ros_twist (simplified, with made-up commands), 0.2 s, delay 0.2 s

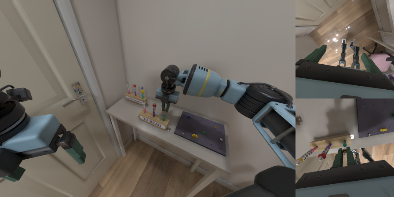R 568 -224 957, 0 0 -100, -68 -73 0, 12. L 329 160 1097, 0 0 -100, 0 -100 0, 110. Base. Camera 193 -22 1339, 78 -20 -60, -25 -97 0

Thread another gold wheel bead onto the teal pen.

right_twist: {linear: {x: -0.001, y: 0.000, z: -0.027}, angular: {x: 0.00, y: 0.00, z: 0.00}}
right_gripper: {position: 0.009}
left_twist: {linear: {x: 0.000, y: 0.000, z: 0.000}, angular: {x: 0.00, y: 0.00, z: 0.00}}
left_gripper: {position: 0.110}
cmd_vel: {linear: {x: 0.000, y: 0.000}, angular: {z: 0.00}}
